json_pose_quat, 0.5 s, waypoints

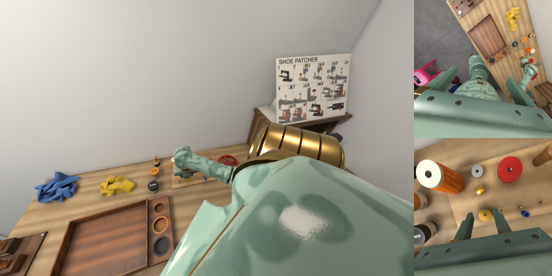R 388 -379 812, 18 -18 -97, -74 -67 -2, 43. L 410 38 1367, 0 0 -100, 0 -100 0, 110. Base. Head -60 42. Camera 86 -73 1450, 37 -64 -67, -87 -50 0
{"right": {"position": [0.388, -0.379, 0.812], "rotation": [0.044, 0.907, -0.402, 0.121], "gripper": 0.043}, "left": {"position": [0.410, 0.038, 1.367], "rotation": [0.000, -1.000, 0.000, 0.001], "gripper": 0.110}, "base": [0.000, 0.000, 0.000], "head": [-1.047, 0.732]}

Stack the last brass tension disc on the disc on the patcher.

{"right": {"position": [0.383, -0.378, 0.791], "rotation": [0.044, 0.908, -0.398, 0.121]}}
